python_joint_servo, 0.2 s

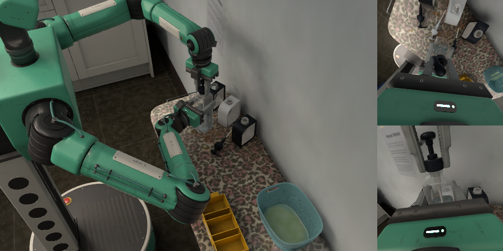R joints 65 37 -101 118 -39 -61 -75, 600 -29 917, 90 44 0, 44 -90 1, 56. L joints 93 13 -89 87 -87 92 -73, 586 -36 981, 0 0 -100, 53 -85 0, 31. Torso joints 597. Base. Camera 235 -1018 1882, 19 67 -72, 94 -34 -6
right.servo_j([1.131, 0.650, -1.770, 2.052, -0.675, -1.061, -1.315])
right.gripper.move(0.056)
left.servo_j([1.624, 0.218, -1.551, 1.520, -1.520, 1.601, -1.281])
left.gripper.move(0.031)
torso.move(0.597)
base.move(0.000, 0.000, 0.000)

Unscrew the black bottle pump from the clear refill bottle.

right.servo_j([1.131, 0.649, -1.770, 2.053, -0.676, -1.063, -1.318])
right.gripper.move(0.050)
left.servo_j([1.626, 0.218, -1.554, 1.520, -1.517, 1.598, -1.005])
left.gripper.move(0.000)
